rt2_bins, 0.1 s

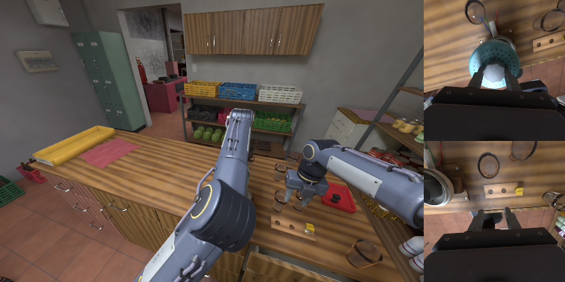R 418 -250 204, 0 1 -100, -18 -98 -1, 46. L 509 -29 248, 0 0 -100, -54 -84 0, 46. Base. Camera 61 10 666, 83 11 -54, 13 -99 0

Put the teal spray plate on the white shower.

0 125 119 128 128 128 128 147 127 124 118 128 128 128 171 128 128 128
